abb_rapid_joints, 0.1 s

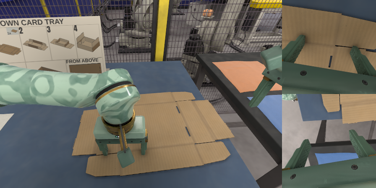R joints 121 67 -70 125 -125 143 -94, 436 -292 160, 1 0 -100, 98 19 1, 80. L joints 115 20 -94 115 -120 104 -119, 456 32 15, 2 0 -100, 3 100 0, 94. Torso joints 125. Base. Head -3 40. Camera 258 -5 383, 77 -4 -64, -5 -100 0
T_ROB_R: MoveAbsJ [120.8,66.6,-70.2,125.2,-125.4,143.1,-93.9], vmax, fine, tool0;
T_ROB_R: g_MoveTo 80.0;
T_ROB_L: MoveAbsJ [115.4,20.0,-94.2,115.0,-120.3,103.6,-119.4], vmax, fine, tool0;
T_ROB_L: g_MoveTo 94.0;
Set_torso [125.3];
Set_base [0.0,0.0,0.0];
Set_head [-3.0,39.9];

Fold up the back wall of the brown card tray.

T_ROB_R: MoveAbsJ [120.7,66.5,-70.3,125.2,-125.5,143.0,-93.8], vmax, fine, tool0;
T_ROB_L: MoveAbsJ [114.1,20.6,-93.7,115.7,-121.4,104.4,-119.6], vmax, fine, tool0;
Set_base [0.0,0.1,0.0];
